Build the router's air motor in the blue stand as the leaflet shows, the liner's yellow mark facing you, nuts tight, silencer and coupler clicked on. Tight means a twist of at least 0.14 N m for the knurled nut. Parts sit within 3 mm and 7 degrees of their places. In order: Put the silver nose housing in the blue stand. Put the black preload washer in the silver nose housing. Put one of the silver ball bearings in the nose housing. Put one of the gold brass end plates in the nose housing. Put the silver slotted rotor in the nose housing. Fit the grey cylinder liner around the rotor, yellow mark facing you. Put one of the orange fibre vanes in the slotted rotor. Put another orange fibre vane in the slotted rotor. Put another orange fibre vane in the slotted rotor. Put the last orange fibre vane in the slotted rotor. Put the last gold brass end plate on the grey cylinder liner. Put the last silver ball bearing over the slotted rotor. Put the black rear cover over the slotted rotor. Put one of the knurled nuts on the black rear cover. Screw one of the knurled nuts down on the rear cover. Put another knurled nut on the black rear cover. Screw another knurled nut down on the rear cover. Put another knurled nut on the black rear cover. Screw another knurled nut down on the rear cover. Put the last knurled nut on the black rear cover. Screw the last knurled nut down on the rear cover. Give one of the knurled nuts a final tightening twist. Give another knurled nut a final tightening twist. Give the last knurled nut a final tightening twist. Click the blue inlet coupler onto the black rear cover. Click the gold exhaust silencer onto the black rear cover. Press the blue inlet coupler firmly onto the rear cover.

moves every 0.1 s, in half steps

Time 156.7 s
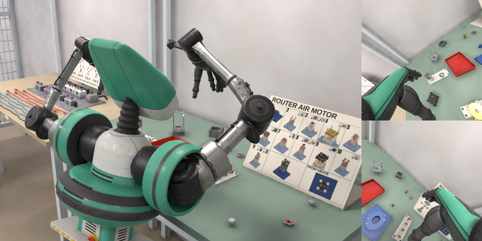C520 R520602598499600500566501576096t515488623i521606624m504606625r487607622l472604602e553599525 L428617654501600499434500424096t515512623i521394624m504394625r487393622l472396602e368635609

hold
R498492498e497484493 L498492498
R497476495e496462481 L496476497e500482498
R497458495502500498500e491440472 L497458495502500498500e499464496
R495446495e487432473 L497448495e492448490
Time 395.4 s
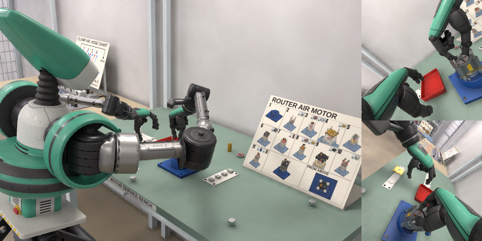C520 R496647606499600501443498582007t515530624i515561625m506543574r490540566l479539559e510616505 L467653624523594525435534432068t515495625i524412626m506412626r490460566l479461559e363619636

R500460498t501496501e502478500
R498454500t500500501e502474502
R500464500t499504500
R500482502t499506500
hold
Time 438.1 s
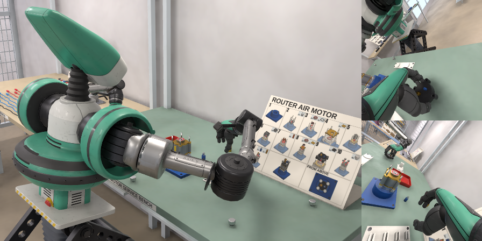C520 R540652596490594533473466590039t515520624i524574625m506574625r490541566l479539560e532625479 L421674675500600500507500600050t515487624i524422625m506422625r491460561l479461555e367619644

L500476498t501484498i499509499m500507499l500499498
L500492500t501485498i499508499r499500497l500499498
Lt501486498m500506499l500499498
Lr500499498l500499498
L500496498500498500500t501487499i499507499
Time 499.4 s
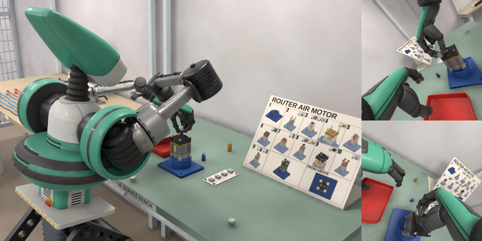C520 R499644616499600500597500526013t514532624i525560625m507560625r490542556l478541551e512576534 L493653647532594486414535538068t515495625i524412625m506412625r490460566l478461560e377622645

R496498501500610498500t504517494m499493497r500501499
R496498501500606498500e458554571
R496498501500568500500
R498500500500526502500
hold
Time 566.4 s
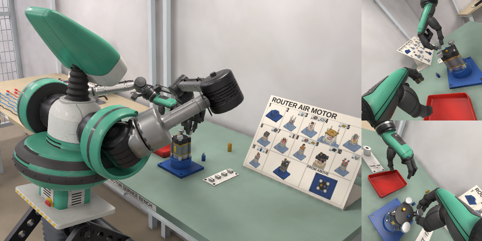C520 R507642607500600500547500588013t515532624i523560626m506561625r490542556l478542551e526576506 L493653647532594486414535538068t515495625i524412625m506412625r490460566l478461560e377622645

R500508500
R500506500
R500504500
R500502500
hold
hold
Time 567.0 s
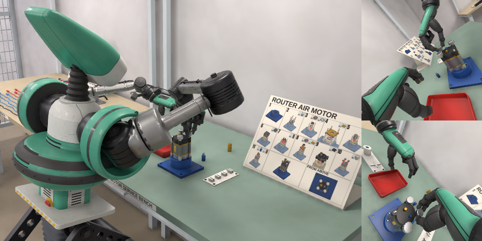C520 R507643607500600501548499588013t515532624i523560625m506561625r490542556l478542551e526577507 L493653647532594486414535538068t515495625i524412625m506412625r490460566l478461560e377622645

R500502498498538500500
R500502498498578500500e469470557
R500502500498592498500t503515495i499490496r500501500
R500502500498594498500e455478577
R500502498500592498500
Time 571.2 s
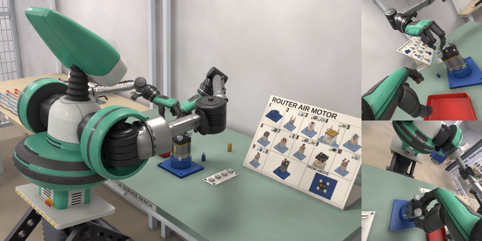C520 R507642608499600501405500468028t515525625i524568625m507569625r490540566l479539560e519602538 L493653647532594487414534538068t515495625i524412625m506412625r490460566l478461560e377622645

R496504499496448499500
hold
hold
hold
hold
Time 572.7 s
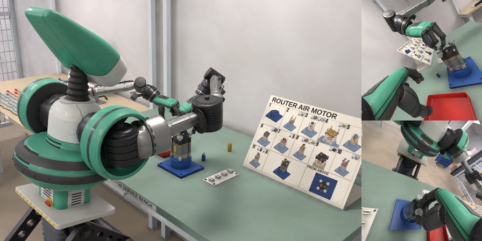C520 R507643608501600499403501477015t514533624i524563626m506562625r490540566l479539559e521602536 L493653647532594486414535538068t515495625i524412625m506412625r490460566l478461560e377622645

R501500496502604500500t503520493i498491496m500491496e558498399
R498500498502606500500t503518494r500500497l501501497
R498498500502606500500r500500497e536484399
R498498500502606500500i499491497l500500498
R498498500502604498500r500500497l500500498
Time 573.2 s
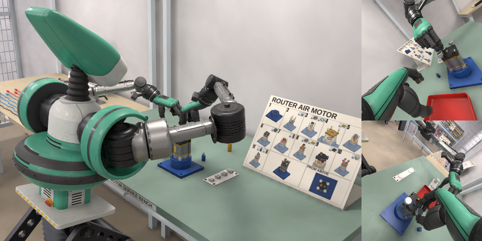C520 R508643607500600499428501569013t515534624i524562625m506561625r490540561l479540555e532599510 L493652647532594487414535538068t515495625i524412625m506412625r490460566l478461560e377622645

R498498500502598500500e501444443
R498498502502592500500r500501497l500501498
R498498502502588500500e483432482
R498498502502586500500
R498498502500586498500r499501498l500501498
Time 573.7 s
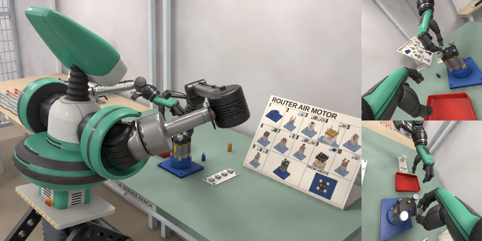C520 R507643607499600500506500600013t514534624i524562625m506561625r490541558l479541552e529583501 L493652647532594487414535538068t515495625i524412625m506412625r490460566l478461560e377622645

R500498502500592498500e470446537
R500498502500598498500
R500498502498602498500r500502499e458456571
R502498502498606498500
R502498502499606496500e446476589
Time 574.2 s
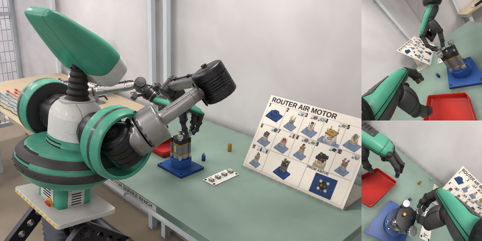C520 R507643607499600500583501556013t514534624i524562625m506561625r490543556l478541551e520571516 L493653647532594486414535538068t515495625i524412625m506412625r490460566l478461560e377622645

R502498502499606496500
R502498500498606498500e446504589
R502498500498606498500
R500496500498606498500e453522572
R498496500498600500500e453522564
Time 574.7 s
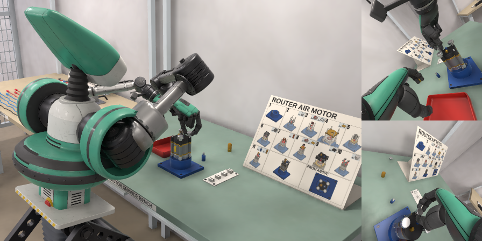C520 R506643607500600501593501462013t514534624i524562625m506561625r490543556l478541551e507573538 L493653647532594487414535538068t515495625i524412625m506412625r490460566l478461560e377622645

R500496500498562500500t504519493
R500496498498522500500
hold
hold
Rt503514495i499494498m500494497
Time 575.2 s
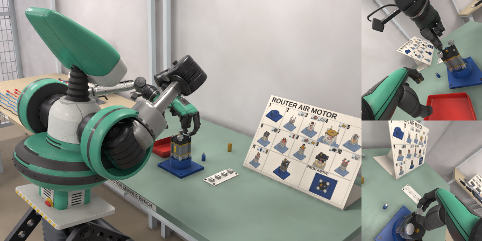C520 R506644608500600501579500438013t514533624i524562625m506561625r490543556l478541551e503574543 L493653647532594486414535538068t515495625i524412625m506412625r490460566l478461560e377622646

Rt501505499i500498499m500498499
R500494498t500499500i500501500m500501500
R500492498498494502500t500499500m500501500
R500490498498458502500t500499500i500502500m500502500
R500490498500418502500t500499500i500503500m500503500e526468452
R500494498500398502500t500494499i500506500m500506500r500499501l500499501e535466433
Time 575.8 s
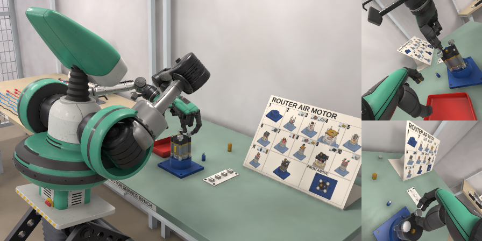C520 R507642608500600500594500466019t514530625i524564625m506564625r490543556l478541551e506571537 L493653647532594486414535538068t515495625i524412625m506412625r490460566l478461560e377622645

R501498496500394502500t501493499r500499502
R500500498500396502500t501495500i500503501r500498506l500499504
R500498500500396502500r500499504l501499504e551502416
R498500500500396502500r500498507l501499506
R498500498502396502500t500501500r500499505e551530416
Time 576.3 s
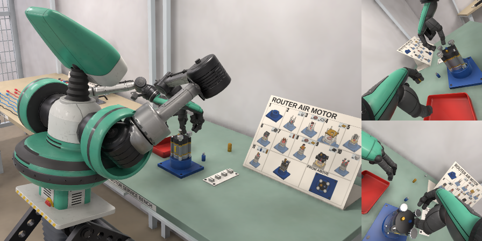C520 R507641607500600499580501560030t515524624i524569626m506569625r490541561l479540556e519570516 L493653647532594486414535538068t515495625i524412625m506412625r490460566l478461560e377622645

R500500498502396502500r500499504l500499504
R500500498500400502500r500500502l500500502
R500500500500406502500e531546455
R502500502502410502500
R502500502502412502500
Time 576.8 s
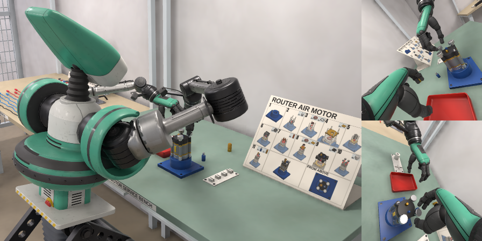C520 R507641607501600500500500600029t515525624i524569626m506569625r490540566l478539559e529582501 L493653647532594486414535538068t515495625i524412625m506412625r490460566l478461560e377622645

R502500500499412504500
R502502500499410504500
R502502500499404504500
R500502500497398504500
R498500502497396504500e482534584
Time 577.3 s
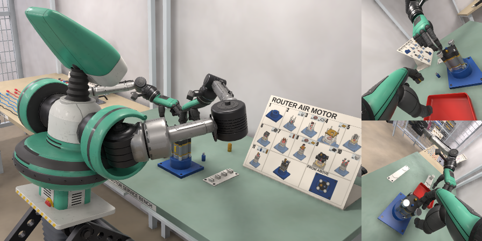C520 R508641607501600500423501564029t515525624i524569626m506569625r490540566l478539559e532598511 L493653647532594487414534538068t515495625i524412625m506412625r490460566l478461560e377622645

R498500502497394504500
R498500500498394502500e458512602
R498504500498396502500
R498504502498396502500e436500598
R496504499498404502500
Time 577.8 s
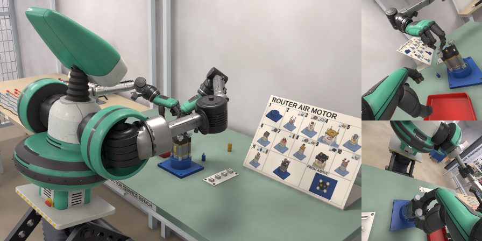C520 R508642607500600501404500471029t515525624i524569626m506569625r490540566l478539559e520601537 L493653647532594486414534538068t515495625i524412625m506412625r490460566l478461560e377622645

R496502499496442499500
hold
R498500498498498500500
hold
Rt500503500i500496500m500497500
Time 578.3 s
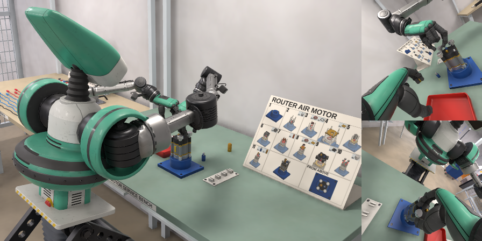C520 R507643607500600500415500448029t515525624i524569626m506569625r490540566l478539559e515601543 L493653647532594486414535538068t515495625i524412625m506412625r490460566l478461560e377622645

R500502500t500505500i500494500m500492500
R500504500m500496500
Rt500504500i499494500m500496500
Rt500504500m500496500
Rt500504500
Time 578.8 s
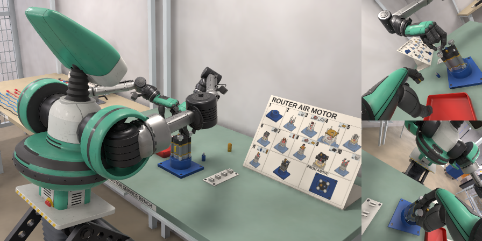C520 R507643607500600500415500448017t515530624i524561626m506562625r490540566l478539559e515602543 L493653647532594486414535538068t515495625i524412625m506412625r490460566l478461560e377622645

R500498500500510500500t501503499i500497499m500499499
R500500500500548498500t501511497i499494498m500497498r500500498l500500498
R502502500500586498500t502518494i499491497m500493497r500500497l501500497e555498427
R502500498502602500500t502518494i498490497m500493497
R500498498502606500500i498490496r500500497l501501497
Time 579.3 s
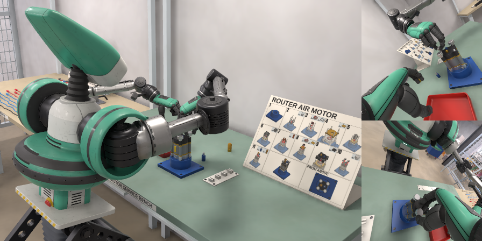C520 R507643607501600500400501498013t514533624i524560626m506561625r490540563l479539557e524601530 L493653647532594486414535538068t515495625i524412625m506412625r490460566l478461560e377622645

R500500498502606500500m499492496r500500497e546490397
R500500500502606500500t504516494l500500498
R500498500502606498500r500500497l500500498
R500498500502604498500e511458425
R500498500502598500500r500501497l500501498e497436442 Le500502500
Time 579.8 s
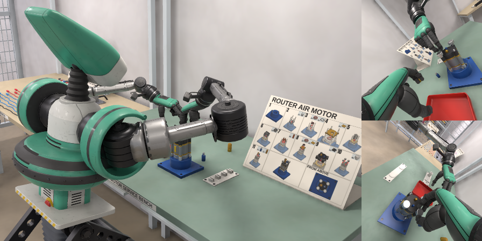C520 R507643607501600499444501583013t515532623i524560625m506561624r490540559l479540554e532595506 L493653647532594486414535538068t515495625i524412625m506412625r490460566l478461560e377622645

R500498500502592500500
R500498500502588498500e479426482
R500498498502584498500m500494498r500501499l500501499
R500498498500586498500
R500498500500594500500e466444538
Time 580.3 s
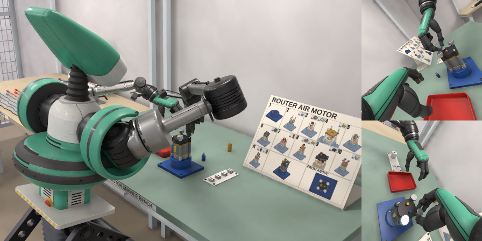C520 R507643607500600500523500597013t515533623i524560625m506561624r490541557l478541552e527577503 L493653647532594486414535538068t515495625i524412625m506412625r490460566l478461560e377622645

R500498500500600498500m500493497r499501499l500500499
R500498500500602498500e453458572
R500498500500604498500
R502498500500606498500e445478585
R500498500500606498500
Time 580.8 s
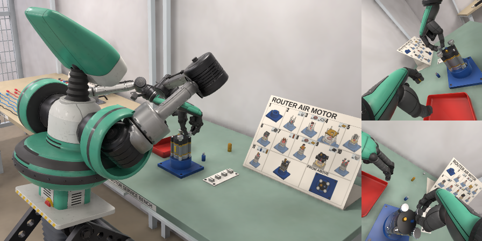C520 R507643607500600501593500537013t515532623i524560625m506560624r490542556l478541551e514567522 L493653647532594486414535538068t515495625i524412625m506412625r490460566l478461560e377623645

R500498500498604498500
R500498500498604500500
R498498500500604500500
R498496500500594500500
R498496500500556500500
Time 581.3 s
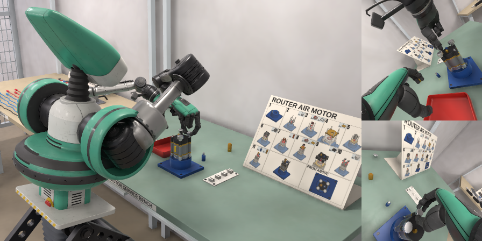C520 R507644608500600500583500444013t515532623i524560625m506560624r490542556l478541551e504574542 L493653647532594486414534538068t515495625i524412625m506412625r490460566l478461560e377623645

hold
R498496498500502500500
hold
Rt501512497i499493498m500496498
Rt500504499i500498499m500499499
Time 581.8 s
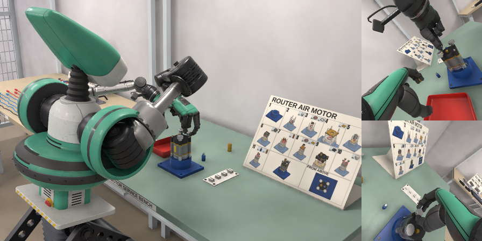C520 R506644607500600500578500438013t515532623i524560625m506561624r490542556l478541551e503575543 L493653647532594486414535538068t515495625i524412625m506412625r490460566l478461560e377623645

Rt500499500i500501500m500501500
R498494498t500499500i500501500m500501500
R500494500500490500500t500498500i499502500m500502500
R500492500500452500500t500498500i500502500m500502500e512476472
R500490498500414500500t500495500i500506500m500505500r500499502l500499501e524462448
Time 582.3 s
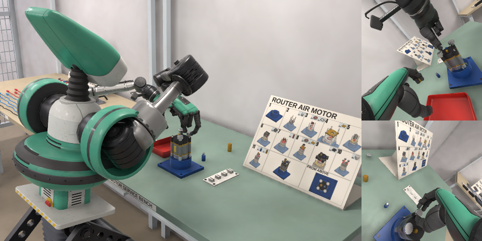C520 R507642608500600500587500451018t515530624i524563625m506563625r490542556l478541551e504573540 L493653647532594486414535538068t515495625i524412625m506412625r490460566l478461560e377623645

R501494496500398502500m500505500r500500504l500499504e538468432
R501498496500396502500r500499503l500499503
R502500498500396502500m500502501r500499506l501499505e550492418
R502500500500396502500l501500503
R500500500502396502500r500499505l500500503e553520415
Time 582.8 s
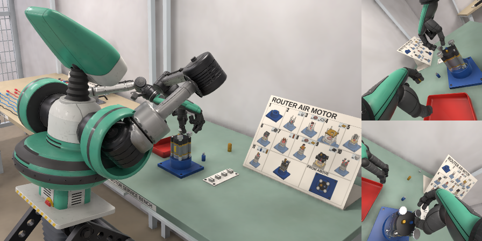C520 R507641607500600499589500545028t515525624i524568625m506569625r490541563l478540556e517569520 L493653647532594486414535538068t515495625i524412625m506412625r490460566l478461560e377622645

R498500498502396502500i499500500r500500502l500500502
R500500498500398502500r500500502e545540425
R502500500500400502500
R502500500502406502500l501500501
R502500500501412504500
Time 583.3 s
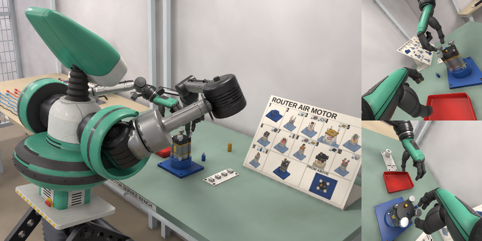C520 R507641607501600499515500599028t514525624i523568625m506569625r490540566l478540558e528580502 L493653647532594486414535538068t515495625i524412625m506412625r490460566l478461560e377623645

R502502500499414504500
R502502500499412504500l500499501
R502502500499410504500
R502500500500404502500
R500500500500398502500e493542570
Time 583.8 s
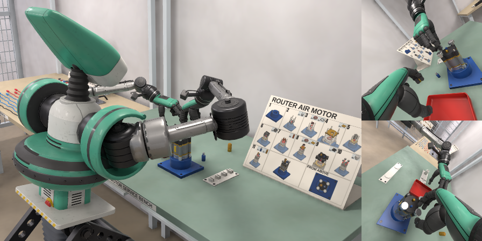C520 R508641607501600500436501577028t514525624i523568625m506569625r490540566l478539560e532596507 L493653647532594487414534538068t515495625i524412625m506412625r490460566l478461560e377623645

R498502500499394504500
R498502502497394504500e467518596
R498502502498396502500
R498502500498396500500
R498506500498394500500e436502598
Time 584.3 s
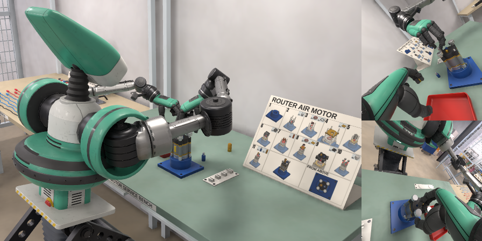C520 R507642607500600501401500488028t515525624i523568625m506569626r490540566l478539560e523602532 L493653647532594487414534538068t515495625i524412625m506412625r490460566l478461560e377622645

R498506500498408500500
R498502500496448499500
hold
R500500498498498498500
hold
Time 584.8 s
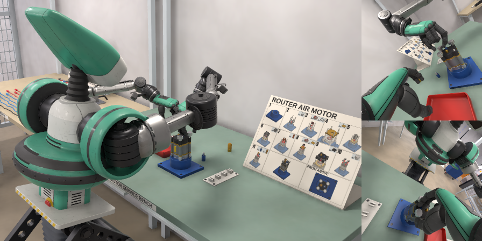C520 R507643607500600500415500448028t515525624i523568625m506569625r490540566l478539560e515601543 L493653647532594486414535538068t515495625i524412625m506412625r490460566l478461560e377622645

hold
R500500500t500502501i500496500m500496500
R500502500t500508501i500495500m500495500
Rt500509501i500495500m500495500
Rt500505500i500495500m500494500
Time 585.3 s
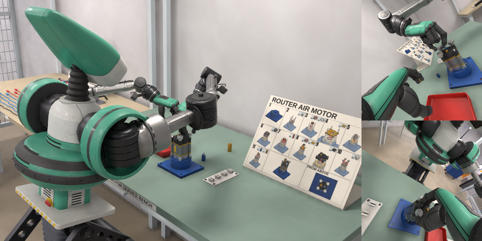C520 R507643607500600500415500448018t514530625i523564625m506564626r490540566l478539560e515602543 L493653647532594486414535538068t515495625i524412625m506412625r490460566l478461560e377623645

Rt501502499i500499500m500499500
R498500500500506500500t501508497i500497499m500497498r500500499l501500499
R500502500500544500500t502515495i499494498m500495497r500500497l501500497
R500500498500584500500t502519493i499492497m500493496e554500429
R501500496502602500500r500500497l501500497
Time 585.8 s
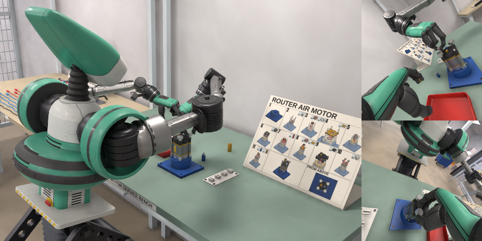C520 R507643608500600499403500477013t514533624i524562625m506561624r490540564l479539557e521602536 L493653647532594486414535538068t515495625i524412625m506412625r490460566l478461560e377622645

R500500498502604498500t503518494i499491497m500492497r500500497l501501497e557496397
R498498498502604500500
R498498500502606500500r500500497l500500498e535482401
R498498500502606500500t504518494r500501497l500500498
R498498498502604498500e511456421
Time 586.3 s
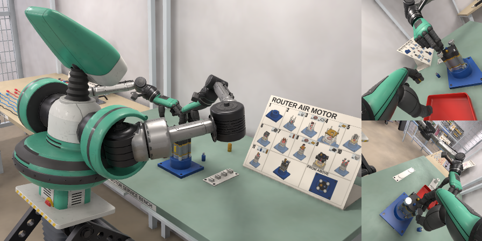C520 R508643607500600499428501569013t514533624i524561625m506561624r490540560l479539554e532598510 L493653647532594486414535538068t515495625i524412625m506412625r490460566l478461560e377622645

R498498500502598498500e499440443
R498498500502592500500r500501498l500501498e486428465
R498498500502588500500
R498500500500586498500
R498498502500586498500r500501499l500501499
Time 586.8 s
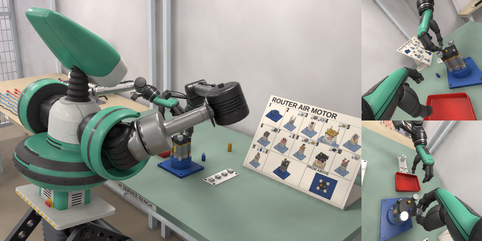C520 R507643607499600500506500600013t514533624i524561625m506561624r490542557l478541551e528581502 L493653647532594486414535538068t515495625i524412625m506412625r490460566l478461560e377623646

R500498500500590498500e466444540
R500498502499596496500
R500498502499602496500e453454574
R502498502501606496500
R502498502499606496500e444476587
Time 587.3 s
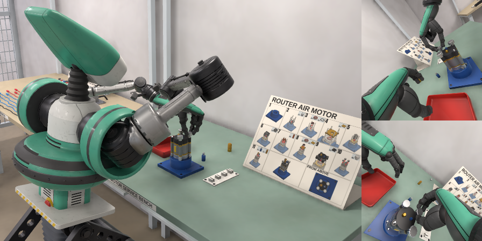C520 R507643607499600501583501556013t514533624i524561625m506561624r490542556l478541551e518569517 L493653647532594486414535538068t515495625i524412625m506412625r490460566l478461560e377622645

R502498502498606498500
R502498502498606498500
R500498500498606498500
R500498500498606498500t505519494i498491497r499501499
R500498500496598497500
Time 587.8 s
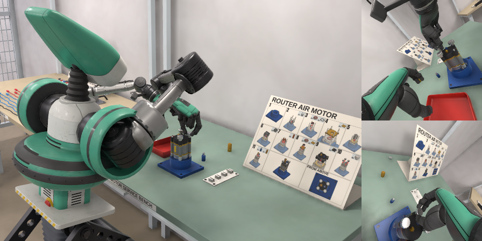C520 R506644607499600501592501461013t514533624i524561625m506561624r490543556l478541551e506572538 L493653647532594487414535538068t515495625i524412625m506412625r490460566l478461560e377622645

R500498500496560497500
R500498500498522500500
hold
hold
R500496500t503514496i498493498m499494498
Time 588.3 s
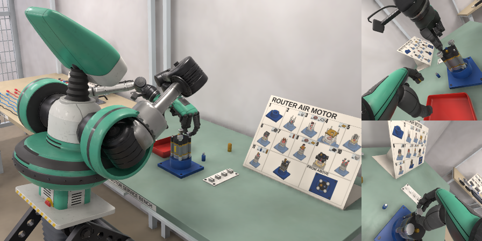C520 R506644607500600500578500438013t515533624i524561625m506561625r490543556l478541551e504576543 L493653647532594486414535538068t515495625i524412625m506412625r490460566l478461560e377622645

Rt501505499i499498499m500498499
R500494498t500499500i500501500m500501500
R500494498500492500500t500499500
R500492498500456500500t500499500i500502500m500502500e507474475
R502490500500418500500t500498500i500502500m500503500e522462449
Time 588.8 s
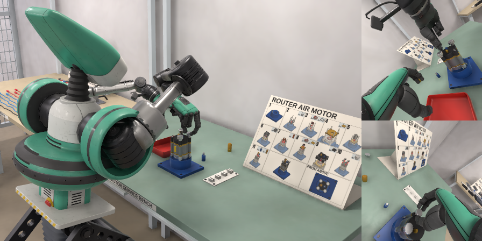C520 R506643608500600500586500450017t515531625i524563625m506563625r490543556l478541551e504573541 L493653647532594486414535538068t515495625i524412625m506412625r490460566l478461560e377623645

R502492498500400502500t500494500i500506500m500506500r500499501l500499501e537468434
R501496496500396502500t500494499i500504500m500505500r500499502e545478423
R500500498500394502500t500496500i500503500r500498506l500499504
R500500500500394502500r500499504l501499504e553504415
R500500500502396502500i500501500r500499507l501499506
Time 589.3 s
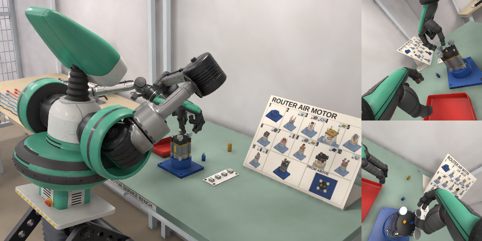C520 R507642607500600499590501544029t514525624i524568625m506569625r490541560l478540554e516569520 L493653647532594486414535538068t515495625i524412625m506412625r490460566l478461560e377622645

R498500498502396502500t501500500e551528414
R498500498500398502500r500499504l500500503
R500500498500400502500r500500502l500500502
R502502500502404502500
R502500502501410504500
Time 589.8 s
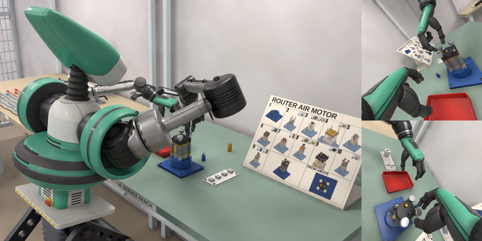C520 R507641607501600499517501599029t515525624i524569625m506569625r490540566l478539559e528580503 L493653647532594486414535538068t515495625i524412625m506412625r490460566l478461560e377622645

R502500500499414504500
R502500500500414502500
R502500500500410502500
R500502500499404504500
R500502500499398504500
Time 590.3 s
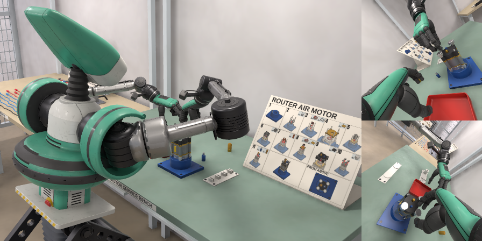C520 R508641607501600500437501578029t515525624i524569625m506569625r490541566l478539559e532596507 L493653647532594487414535538068t515495625i524412625m506412625r490460566l478461560e377622645

R500500500499396504500e483532586
R500500500498394502500
R498502502498394502500e456510600
R496502501498394502500
R496504499498394502500
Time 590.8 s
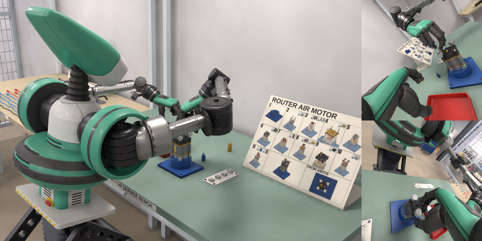C520 R508642608500600501401500490029t515525624i524569625m506569625r490541566l478539559e523601532 L493652647532594487414535538068t515495625i524412625m506412625r490460566l478461560e377622645

R496508499496406499500
R498504500496444499500e458494547
hold
hold
R500498498
